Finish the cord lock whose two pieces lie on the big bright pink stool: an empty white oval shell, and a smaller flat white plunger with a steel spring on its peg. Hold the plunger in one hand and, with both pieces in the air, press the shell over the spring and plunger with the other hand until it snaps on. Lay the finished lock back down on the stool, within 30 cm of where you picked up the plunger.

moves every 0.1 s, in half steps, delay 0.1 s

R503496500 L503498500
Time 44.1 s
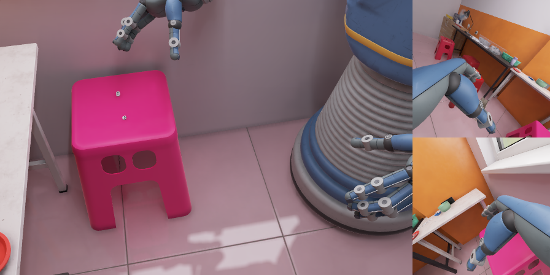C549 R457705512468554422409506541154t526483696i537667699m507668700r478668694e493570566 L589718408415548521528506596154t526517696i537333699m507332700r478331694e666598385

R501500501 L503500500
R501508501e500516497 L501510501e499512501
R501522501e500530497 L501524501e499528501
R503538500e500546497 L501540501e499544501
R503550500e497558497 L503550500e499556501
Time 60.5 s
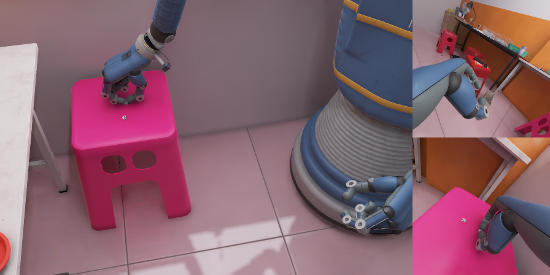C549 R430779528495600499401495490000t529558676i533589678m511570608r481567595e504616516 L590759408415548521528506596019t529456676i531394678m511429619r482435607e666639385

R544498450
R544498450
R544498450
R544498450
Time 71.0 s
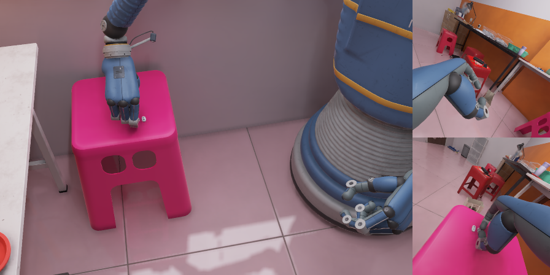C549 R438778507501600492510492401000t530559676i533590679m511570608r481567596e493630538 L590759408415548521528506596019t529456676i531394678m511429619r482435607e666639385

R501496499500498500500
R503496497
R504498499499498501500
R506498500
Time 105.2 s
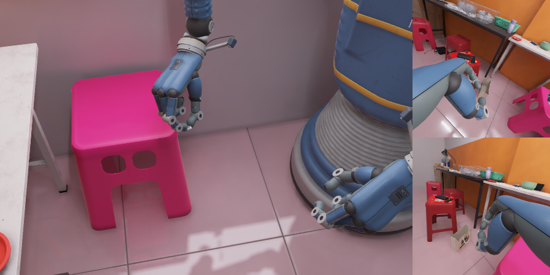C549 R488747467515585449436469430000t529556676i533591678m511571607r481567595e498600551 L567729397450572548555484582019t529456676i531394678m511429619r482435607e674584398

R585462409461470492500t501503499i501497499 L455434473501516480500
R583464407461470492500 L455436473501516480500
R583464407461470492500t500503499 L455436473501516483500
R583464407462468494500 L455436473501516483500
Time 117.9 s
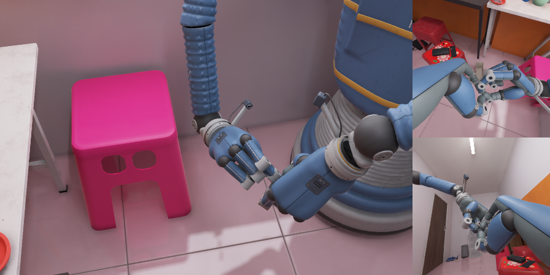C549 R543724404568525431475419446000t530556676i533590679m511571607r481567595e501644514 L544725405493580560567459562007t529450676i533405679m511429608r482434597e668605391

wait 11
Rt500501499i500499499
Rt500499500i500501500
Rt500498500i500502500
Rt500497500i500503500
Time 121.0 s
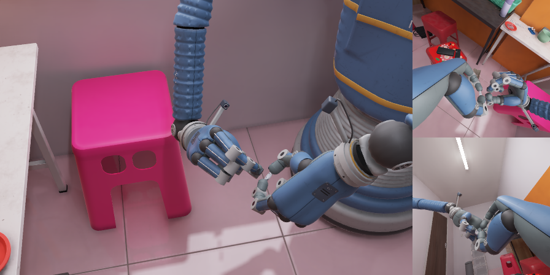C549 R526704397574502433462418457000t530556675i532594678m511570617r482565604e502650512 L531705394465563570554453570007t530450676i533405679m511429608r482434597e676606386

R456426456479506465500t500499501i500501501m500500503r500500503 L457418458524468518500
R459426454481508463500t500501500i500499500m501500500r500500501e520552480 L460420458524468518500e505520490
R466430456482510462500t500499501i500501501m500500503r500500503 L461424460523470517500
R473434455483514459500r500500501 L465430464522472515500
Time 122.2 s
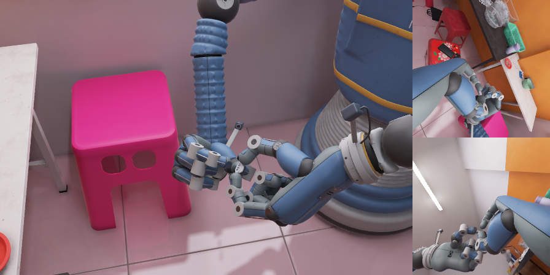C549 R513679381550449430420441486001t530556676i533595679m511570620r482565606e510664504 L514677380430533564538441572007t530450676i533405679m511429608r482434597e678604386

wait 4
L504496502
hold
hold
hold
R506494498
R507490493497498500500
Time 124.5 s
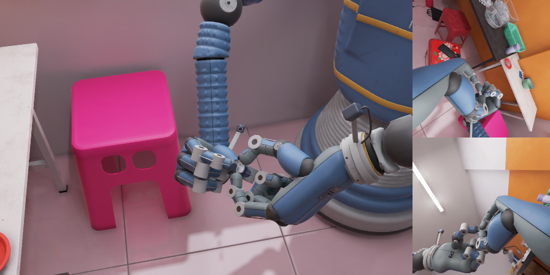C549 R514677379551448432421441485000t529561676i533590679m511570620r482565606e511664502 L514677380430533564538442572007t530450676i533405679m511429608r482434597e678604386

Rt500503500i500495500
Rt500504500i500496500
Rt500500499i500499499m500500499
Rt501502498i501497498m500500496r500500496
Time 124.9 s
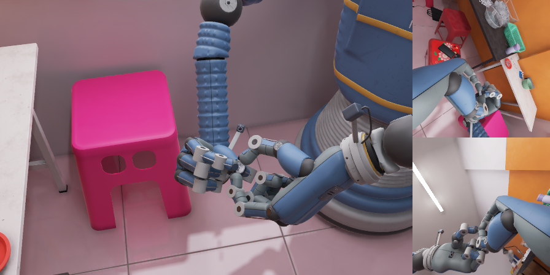C549 R514677379551448432421441485000t529563677i533587680m511570620r482565606e511664502 L514677380430533564538442572007t530450676i533405679m511429608r482434597e678604386

Rm500499495r500500495
Rm500499495r500500495
Rt500503499m500500495r500500495
Rm500500495r500501495
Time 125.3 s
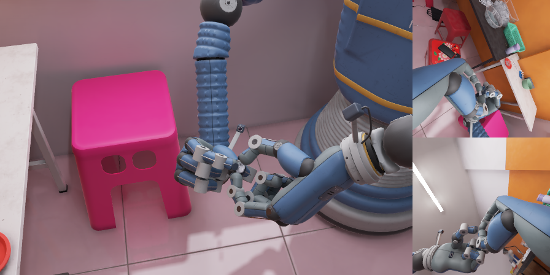C549 R514677379551448432421441485000t529562676i534587679m511569613r482565600e511664502 L514677380430533564538442572007t530450677i533405679m511429608r482434597e678604386

Rm500500495
Ri500497498m500501496r500502497
R504496502
hold
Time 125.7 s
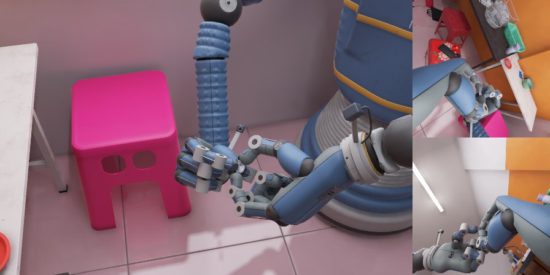C549 R514677379551448432421441485000t529562676i533587679m511570608r482567595e511664502 L514677380430533564538442572007t530450676i533405679m511429608r482434597e678604386

hold
hold
hold
hold
hold
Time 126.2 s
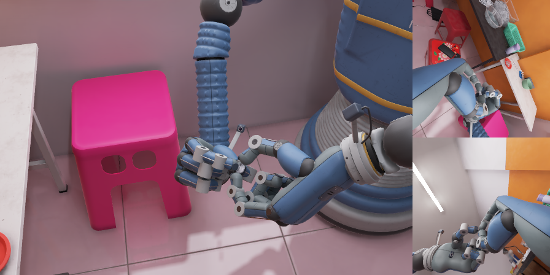C549 R514677379551448432421441485000t529562676i533587679m511571608r482567595e511664502 L514677380430533564538442572007t530450676i533405679m511429608r482434597e678604386

hold
hold
hold
hold
hold
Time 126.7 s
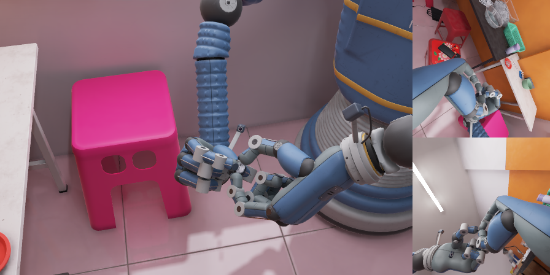C549 R514677379551448432421441485000t529562676i533587679m511571608r482567595e511664502 L514677380430533564538442572007t530450676i533405679m511429608r482434597e678604386

hold
hold
hold
hold
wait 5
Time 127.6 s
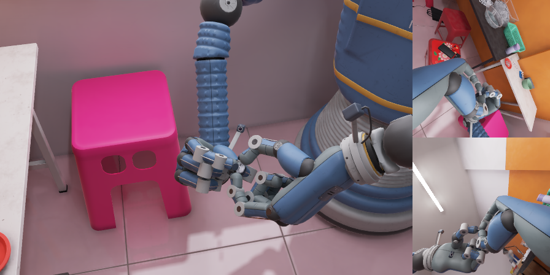C549 R514677379551448432421441485000t529562676i533587679m511571608r482567595e511664502 L514677380430533564538442572007t530450676i533405679m511429608r482434597e678604386

hold
hold
hold
hold
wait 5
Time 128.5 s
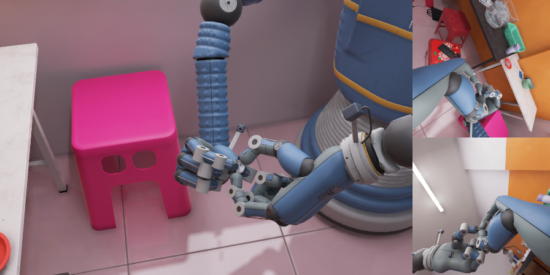C549 R514677379551448432421441485000t529562676i533587679m511571608r482567595e511664502 L514677380430533564538442572007t530450677i533405679m511429608r482434597e678604386

hold
hold
hold
hold
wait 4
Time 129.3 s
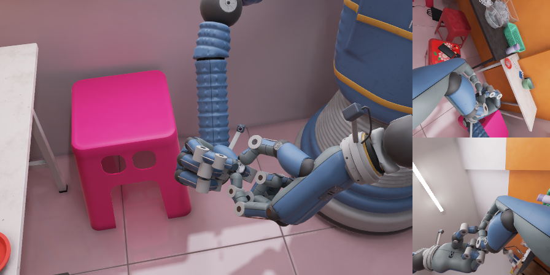C549 R514677379551448432421441485000t529562676i533587679m511571608r482567595e511664502 L514677380430533564538442572007t530450677i533405679m511429608r482434597e678604386

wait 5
Lt501498499i500501499
Lt500499500i500501500
Lt500501500i500499500
Lt500503500i500497500
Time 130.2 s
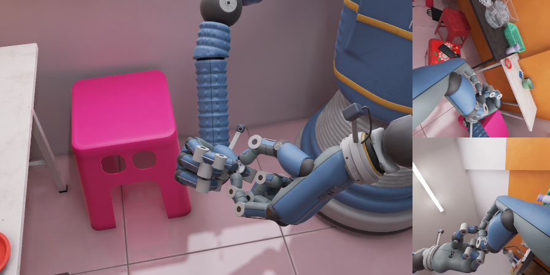C549 R514677379551448432421441485000t529562676i533587679m511571608r482567595e511664502 L514677380430533564538442572007t530450677i532405679m511429608r482434597e678604386

Lt500504500i500496500
Lt500506500i499492500m500500502r500500502
Lt500504500i499492500m500501506r500501505
Lt500501499i499495499m500501508r500501507
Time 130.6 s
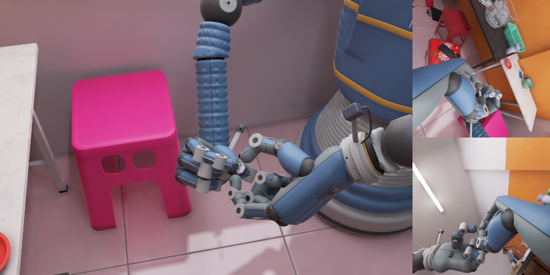C549 R514677379551448432421441485000t529562676i533587679m511571608r482567595e511664502 L514677380430533564538442572016t529455677i532398679m511429609r482434598e678604386

Lm500500507r500501506
Lt500499500m500500505r500501504
Lr500500503
L507494499
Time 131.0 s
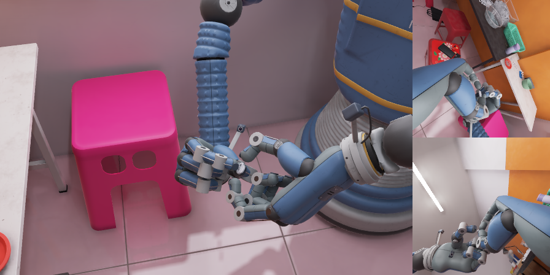C549 R514677379551448432421441485000t529562676i533587679m511571608r482567595e511664502 L514677380430533564538442572017t529455676i531395678m511430619r482436606e678604386

L512492495r500500501
L516488488m499500501
L519488486
L521486484
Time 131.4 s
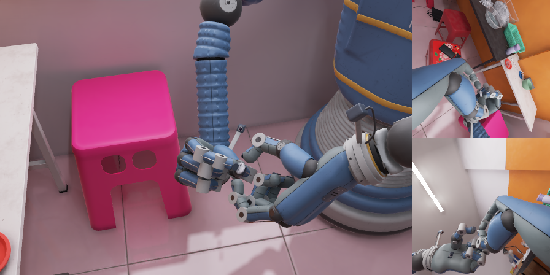C549 R514677379551448432421441485000t529562676i533587679m511571608r482567595e511664502 L516676378430533563538442572017t529455676i531395678m510430619r482435607e680604386

L521486484499502499500t500495500i500506500
L519484486496502493500i501510500
L515482487492504485500i500505500
L507482493490506477500t500498500i501505500
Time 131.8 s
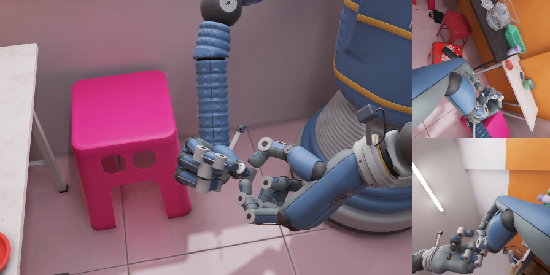C549 R514677379551448432421441485000t529562676i533587679m511571608r482567595e511664502 L519675375432537564536441572009t529451676i532402678m510431620r482435607e681601386

L500484500489508472500t500498500
L496486501490508474500t500498500e439492533
L497490503491506481500t500496500i500501500e449502524
L499492501494502490500t500500499i500501499e465510512
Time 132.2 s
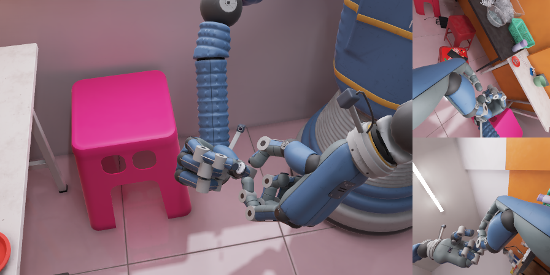C549 R514677379551448432421441485000t529562676i533587679m511571608r482567595e511664502 L519674375441550564531441574005t529448676i533404679m510431620r482435607e673596392

R504494502 Lt500499499i500502499m501500496r500499496
R504494502 L504496502i500501500m500499500r500500499
Lt500498500i500502500m500500498r500500498
Lt500498500m500500496r500500497
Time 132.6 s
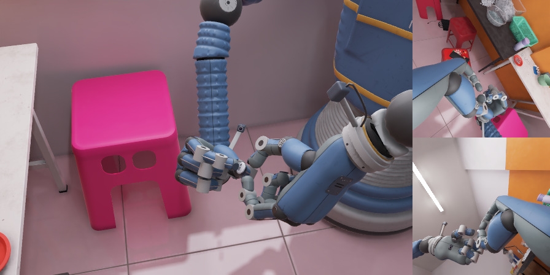C549 R515677379551448432421441485000t529562676i533587679m511571608r482567595e511664502 L519673375442552563530441575003t530447675i533406678m511430618r482435605e673595393

Lt500495500i500504500m500500502r500500502
L503498503497496500500i500504501
L502500506t500496500i500504500
L501500507496496498500t500497500i501505500
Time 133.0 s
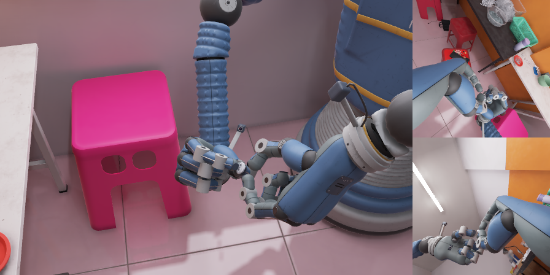C549 R514677379551448432421441485000t529562676i533587679m511571608r482567595e511664502 L519674375441552562529442576000t530442676i533410679m511430619r482435606e673594393

L501498507t500497501i501505500
L500498506t500497500
L500500506t500496500
Lt500495500i500501500
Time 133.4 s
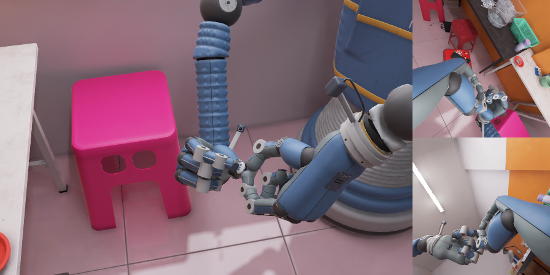C549 R515677379551448432421441485000t529562676i533587679m511571608r482567595e511664502 L519674376441553561528443577000t530439676i534414679m511430620r482435606e672593394

L498500504
Lt500499499i500503499m500500499r500500499
L500498506t500499498m500500496r500500496
L501498504m500501495r500500495
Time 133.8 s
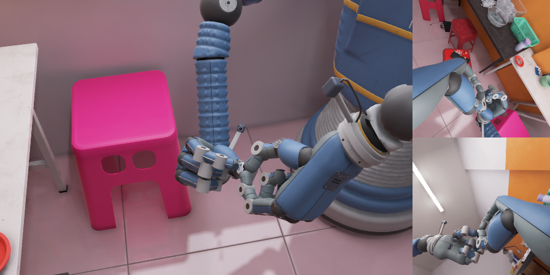C549 R515677379551448432421441485000t529562676i533587679m511571608r482567595e511664502 L518675377441553561528442577000t530437676i534415679m511430618r482435605e671593395

L501498504t500498499m500501495r500500495
Lm500500495r500499496
L501498504r500499497
Lm500499497r500499498
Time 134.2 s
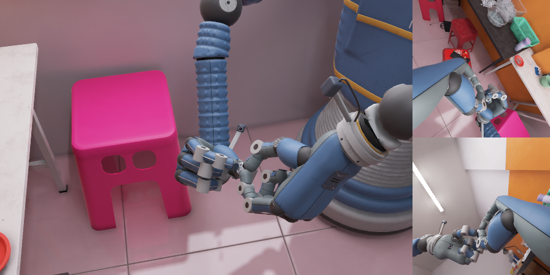C549 R515677379551448432421441485000t529562676i533587679m511571608r482567595e511664502 L518675377441553561528442577000t529437676i534415679m511430612r482434599e671593395

L501498504
hold
L500498503
Lt500499499
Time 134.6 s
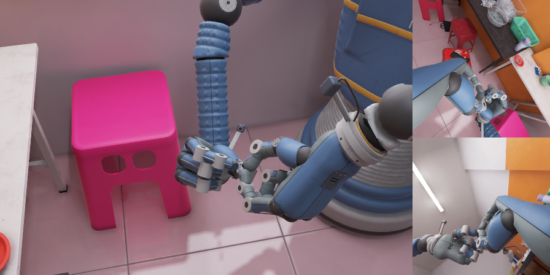C549 R514677379551448432421441485000t529562676i533587679m511571608r482567595e511664502 L518675377441553561528443577000t529437676i534415679m511430610r482434598e671593395

hold
L503498503
hold
hold
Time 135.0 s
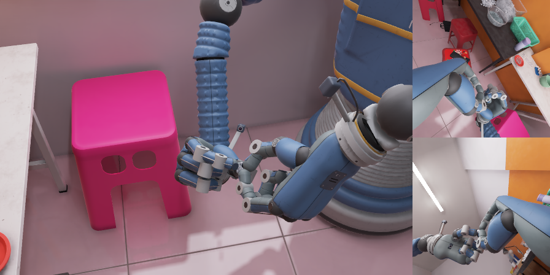C549 R514677379551448432421441485000t529562676i533587679m511571608r482567595e511664502 L518675377441553561528442577000t529438676i534416679m511430610r482434598e670593395

hold
hold
Li500501499
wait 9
Rt502507497i501493497r500499501
Rt503513494i502487494
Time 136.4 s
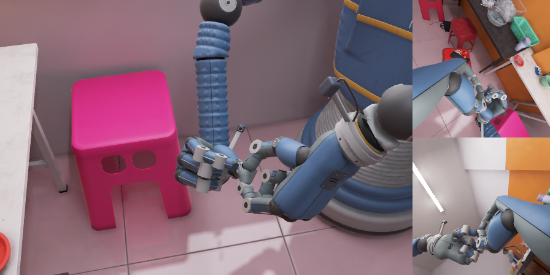C549 R514677379551448432421441485000t529562676i533587679m511571608r482567595e511664502 L518675377441553561528442577000t529438675i534415678m511430610r482434598e670593395

R504494499t504519491i504482490m500500498r500501498
R506494498m500501496r500501497
R507492496i501482489m500501496r500501496
R510490494i496483489m500501497r500501497 Lt501496499i501504498
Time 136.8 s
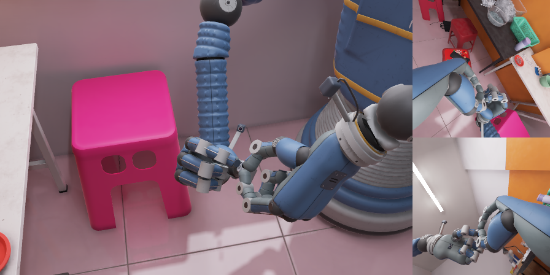C549 R514677379551448432421441485000t529564676i543585679m511571604r482567593e511664502 L518675377441553561528442577000t529437675i534415678m511430610r482434598e671593395

R512488492t505517491i493483489m500501498 Lt501492497i502508496m500500498r500499498
R513486488 Lt501492497i502509496m500500495r500499496
R515488490 Lt501492497r500499496
R516486488 Lm500500495r500499496
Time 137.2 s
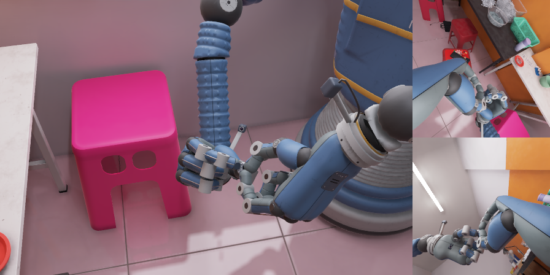C549 R515676378551448432421441486000t529563676i536587679m511572602r481568591e511663501 L518675377441553561528443577000t530436674i535416677m511430606r482433595e671593395

R516486488 Lm500499496r500499496
R516486488
R515486490t506519490i501482489m500500499r500501499 Lm500499498r500499498
Lm500499499
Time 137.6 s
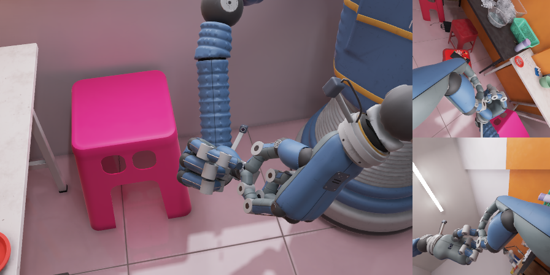C549 R516675377551448432420441486000t529563676i536587679m511572602r481569591e512663500 L518675376441553561528443577000t530436674i535416677m511429602r482432591e671593395

R512490492
hold
hold
Rt505516493i503485492 Lt501493498i500507497
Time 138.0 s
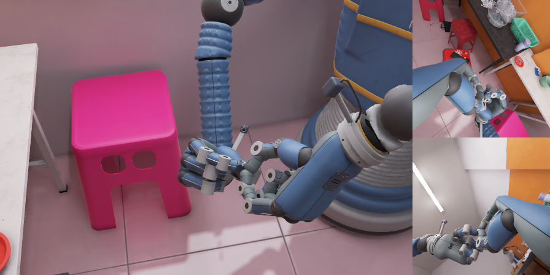C549 R516675376551448432420441486000t530563676i533587679m511572601r481569590e512663500 L518675376441553561528443577000t530436674i535417677m511428601r482431590e671593395

Rt504513495i502487494 Lt501494499i500506498
R509492498t504511496i502489495 Lt501495499i501505498
R507492499t504509496i502491495
R506494500t503508497i501492496 Lt501495499i501504499
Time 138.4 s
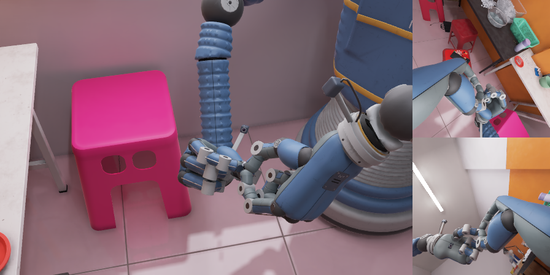C549 R516675377551448432420441486000t530562676i533587679m511572601r481569590e512663500 L518675376441553561528443577000t529436675i534416677m511428601r482431590e671593395

R504496502t503507497i501493496 Lt501496499
R503496503i501493497
R501498504i501494497
R500498506t502506498
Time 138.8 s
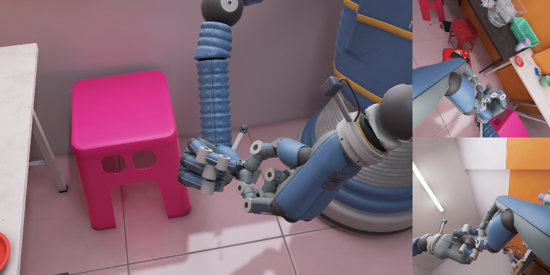C549 R516676377551448432421441485000t530562676i533587679m511572601r481569590e512663501 L518675377441553561528443577000t529436675i534416678m511428601r482431590e671593395

R498500507 L503498503
R497500508 L506494500
R495502510 L510492496
R495502510 L515486490
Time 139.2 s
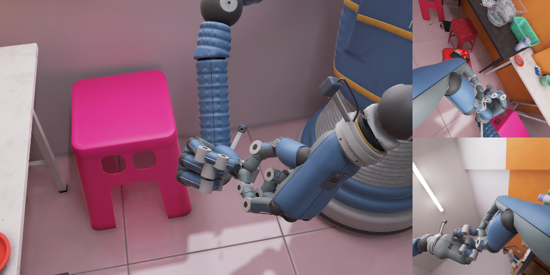C549 R515677378551448432421441485000t531562676i533587679m511572601r481569590e511664501 L518675377441553561528442577000t529436675i534416678m511428601r482431590e671593395

R497502508 L516484485
R498500507 L513486488
Li500504498
hold
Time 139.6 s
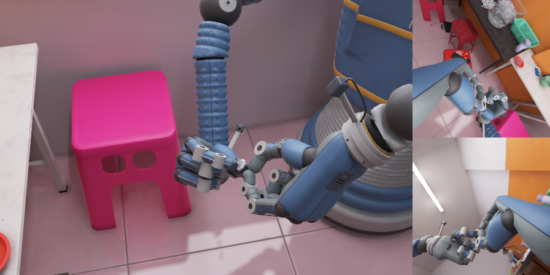C549 R514678380551448432421441485000t531563676i533587679m511572601r481569590e511664502 L520673375441553561528443577000t529436675i534416678m511428601r482431590e673592394

hold
R503496500 Lt501498499i501503499m500500499r499499499
R500496503 L506496500t501500500i500501500m500500501r500500501
R484492515508502500500 L512490495t499507507i498492506m500500503r500502504
R459488532517506501500 L518482487t498522517i495478513m500504508r500502508
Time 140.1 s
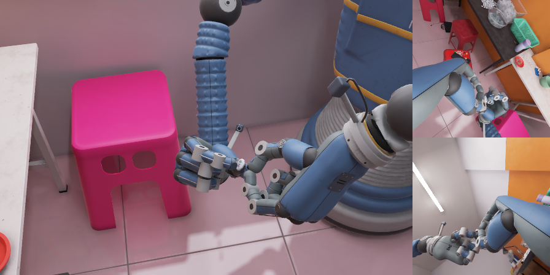C549 R513678380551449431421441485000t531563676i533587679m511572601r481569590e510663503 L520673375441553561528442577000t529439678i533414681m511428602r481432591e673592394

R427482554530512500500e434434585 L528472475t497532519i494469515m500500511r500505512
R407482570537516502500e425416615 L537464467t498526512i495471512m500501508r500503511
R395484580542520502500t500505498e427406632 L543460459t499516504m500499510r500501508
R392488583544524501500e439408632 L543458459t500507501m500500508
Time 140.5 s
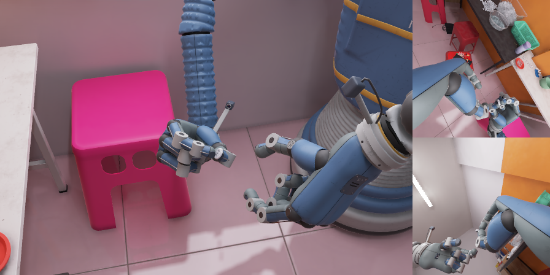C549 R498676390544463418418446481000t531563676i533587679m511572601r481569590e498649521 L525668370441553561528443577041t526471697i526378698m511430614r481436605e678591393

R392492583541526498500 L545460457t500507501i500499500
R393498584537528496500 L545462460t501500500
R396502585536532495500 L545462460t500498500
R396506585533534495500 L543460461
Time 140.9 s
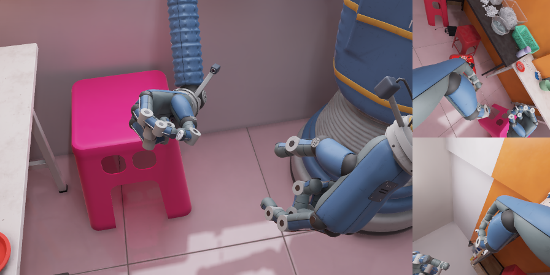C549 R479678403527484405414452483000t531563676i533587679m511572601r481569590e491634545 L533662362441553561528443577045t527474697i526377698m511430620r481435606e684590391

R399512585529536493500 L539464465
R402518585526538493500 L533470468
R404524585524540494500 L525478477
R406528584523542496500e498498558 L518482484e496520490
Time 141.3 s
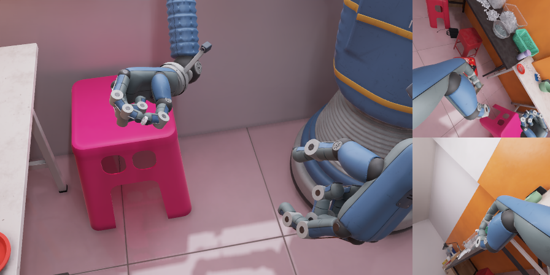C549 R460682418505500400409459496000t531563676i533587679m511572601r481569590e490628562 L538657356441553561528442577044t526473697i526377698m511430620r481435606e688589389

R409536584519544497500 L512488492
R412540584517544498500
R414548584516544499500
R419552583515544502500
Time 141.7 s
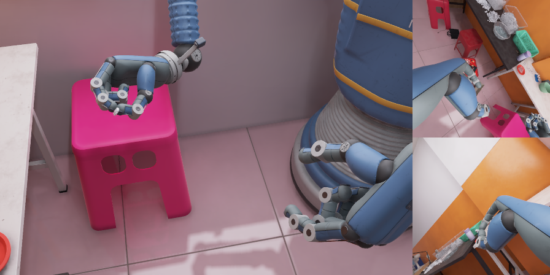C549 R442690433479511403409460514000t531563676i533587679m511572601r481569590e490628571 L539656355441553561528442577044t526473697i526377698m511430620r481435606e689590389

R423558582512546505500
R426564582514546506500
R427570581514546509500
R432572580516546509500
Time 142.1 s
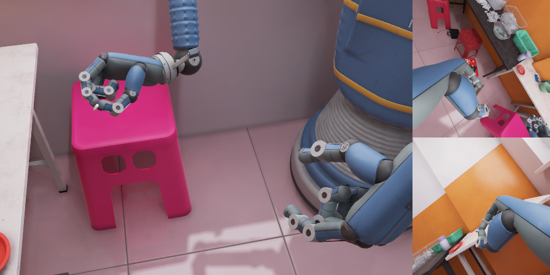C549 R428702448455519413417456534000t531563676i533587679m511572601r481569590e489632569 L539656355441553561528443577044t526473697i526377698m511430620r481435606e689590389

R437576580516546512500
R443580580518546511500
R447586579521544511500
R452586578525544510500t499505497
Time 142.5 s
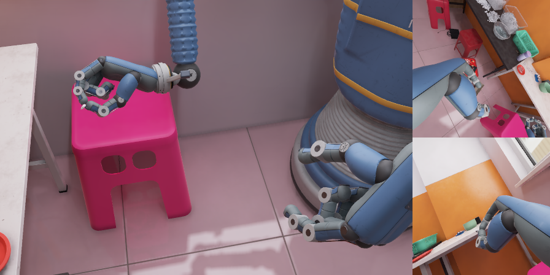C549 R415717463433523430431447548000t531563676i533587679m511572601r481569590e489640560 L539656355441553561528443577044t526473697i526377698m511430620r481435606e689590389

R459586577529542509500e506570438
R466586576532540506500
R472584576535538501500
R477580574536534495500
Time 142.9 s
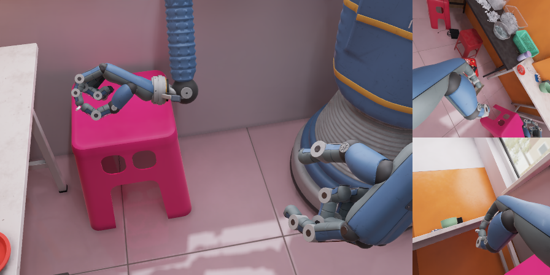C549 R407733478418531452445435552000t530563676i533587679m511572601r481569590e490649553 L539656355441553561528443577044t526473697i526377698m511430620r481435606e689590389

R485572570538530488500
R492566566537526481500
R499560559538522474500
R504552555536520468500
